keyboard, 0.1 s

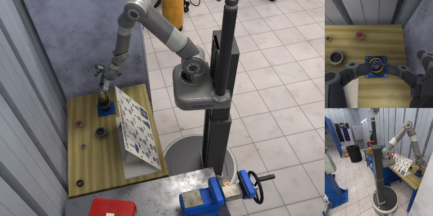R -447 1304 1319, -57 82 -8, -14 -1 99, 28, tips 0 -28 158, 30 94 176, 0 23 160, -30 106 171. Base. Camera 1513, -4 76 65, 100 6 0

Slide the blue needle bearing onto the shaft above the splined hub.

> a5 f4 s3 q1 x14
